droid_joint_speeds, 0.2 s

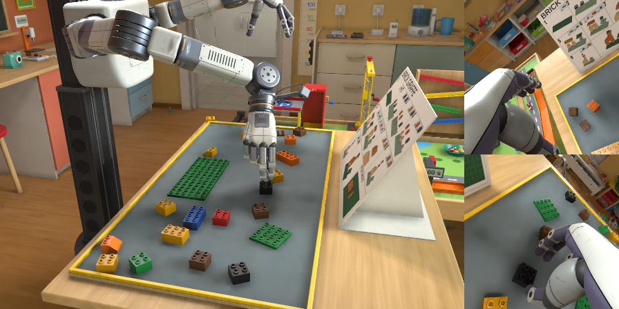R joints 102 41 -125 72 -108 81 -65, 648 -425 68, 0 0 -100, 18 -98 0, 44, tips 15 17 124, 24 76 125, 6 76 125, -10 40 66, -22 39 59. L joints 106 8 -77 82 68 -97 70, 581 -53 337, 0 0 -100, -100 0 0, 96, tips 15 12 123, 21 -106 124, 4 -106 125, -13 -107 122, -28 -104 102. Torso joints 612. Camera 807 -1339 517, -24 88 -40, 97 25 -1

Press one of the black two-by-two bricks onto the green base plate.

[-0.16, -0.04, -0.02, -0.08, -0.04, -0.10, 0.09, 0.54, 0.000, 0.000, 0.000, 0.000, 0.000, 0.000, 0.000, 0.000, 0.000, 0.000, 0.000, 0.000, 0.000, 0.000, 0.000, 0.00, 0.00, 0.00, 0.01, 0.00, 0.00, 0.00, 0.00, 0.000, 0.000, 0.000, 0.000, 0.000, 0.000, 0.000, 0.000, 0.000, 0.000, 0.000, 0.000, 0.000, 0.000, 0.000, 0.000]
